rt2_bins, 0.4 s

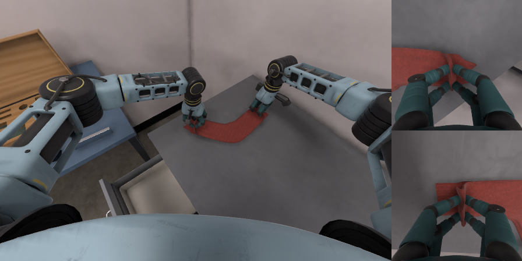R 582 -263 240, 0 0 -100, -70 71 0, 0, tips 18 1 129, 19 17 129, -19 19 130, -19 3 129. L 501 32 239, 0 0 -100, 17 99 0, 0, tips 19 -1 129, 19 -17 129, -19 -18 130, -19 -2 130. Base. Head 3 58. Camera 123 2 786, 52 3 -85, 5 -100 0

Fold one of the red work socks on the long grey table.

0 130 128 122 128 128 128 255 128 128 128 128 128 129 128 128 128 128 128 128 130 128 122 128 128 128 255 128 128 128 128 128 128 128 128 128 128 128 128 128 128 128 128 128
